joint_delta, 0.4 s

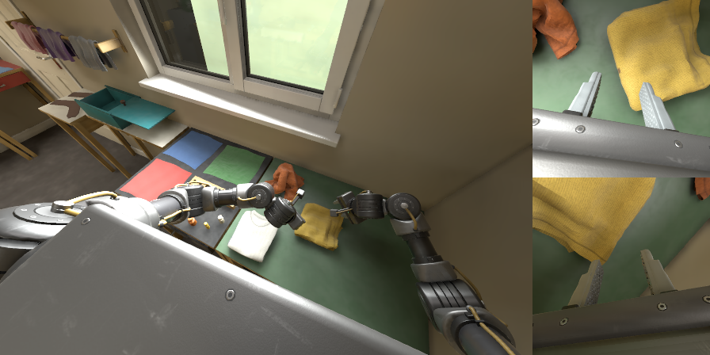R joints 32 17 -35 90 -73 -60 -30, 557 -132 109, 38 18 -90, 58 72 39, 50. L joints 34 20 -67 106 -50 -67 89, 462 29 104, 48 -26 -84, -54 -84 -5, 51. Torso joints 899. Base. Head 22 53. Camera 120 28 786, 56 23 -80, 37 -93 0

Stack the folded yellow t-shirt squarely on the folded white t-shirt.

R550466448436472506431500 L467482515495519448549500 B500500500 E499500
